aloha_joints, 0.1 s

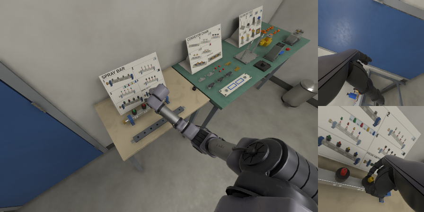R joints 16 19 87 -1 -72 34, 553 -454 940, 0 1 -100, 83 -56 -1, 12, tips 13 28 124, 22 66 125, 5 44 65, -12 41 57, -27 39 53. L joints -10 24 110 154 41 -161, 503 376 929, 42 55 -72, -89 9 -45, 96, tips 15 12 123, 26 -105 124, 5 -106 125, -16 -106 122, -40 -102 103. Torso joints 554. Base. Head -53 56. Camera 203 -57 1655, 34 -44 -83, -80 -60 0
[-0.172, 0.419, 1.920, 2.688, 0.718, -2.806, 1.00, 0.015, 0.012, 0.123, 0.026, -0.105, 0.124, 0.005, -0.106, 0.125, -0.016, -0.106, 0.122, -0.040, -0.102, 0.103, 0.275, 0.336, 1.526, -0.014, -1.264, 0.600, 0.13, 0.013, 0.028, 0.124, 0.022, 0.066, 0.125, 0.005, 0.044, 0.065, -0.012, 0.041, 0.057, -0.027, 0.039, 0.053, 0.554, 0.000, 0.000, 0.000, -0.923, 0.979]

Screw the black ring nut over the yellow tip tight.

[-0.172, 0.420, 1.919, 2.689, 0.717, -2.806, 1.00, 0.015, 0.012, 0.123, 0.026, -0.105, 0.124, 0.005, -0.106, 0.125, -0.016, -0.106, 0.122, -0.040, -0.102, 0.103, 0.367, 0.224, 1.394, -0.324, -1.417, 1.002, 0.00, 0.017, 0.042, 0.121, 0.020, 0.050, 0.120, 0.005, 0.045, 0.063, -0.011, 0.041, 0.057, -0.027, 0.039, 0.052, 0.554, 0.000, 0.000, 0.000, -0.923, 0.979]
